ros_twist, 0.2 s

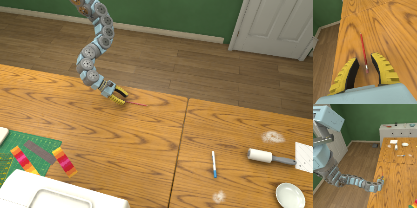R 583 99 26, 42 68 -60, 85 -53 0, 37. Base. Camera 1413 15 1107, -56 18 -81, 32 95 0

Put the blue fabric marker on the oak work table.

twist: {linear: {x: -0.002, y: -0.007, z: 0.134}, angular: {x: 0.00, y: 0.00, z: -0.05}}
gripper: {position: 0.035}
cmd_vel: {linear: {x: 0.000, y: 0.000}, angular: {z: 0.00}}
